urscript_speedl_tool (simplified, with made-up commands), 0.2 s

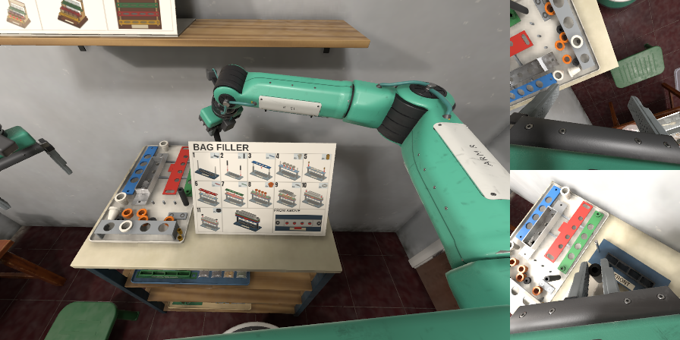R -126 378 540, -36 84 41, 75 -1 66, 19. L -490 355 295, 0 100 -1, -56 0 -83, 110. Base. Camera 628, 0 72 69, 100 0 0

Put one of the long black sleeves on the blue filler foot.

right: speedl(in_tool([-0.153, 0.146, -0.103, 0.54, 0.04, -0.60]), a=5)
right: rq_move(255)
left: speedl(in_tool([0.000, 0.000, 0.000, 0.00, 0.00, 0.00]), a=5)
left: rq_move(0)
set_base([0.000, 0.000, 0.00])
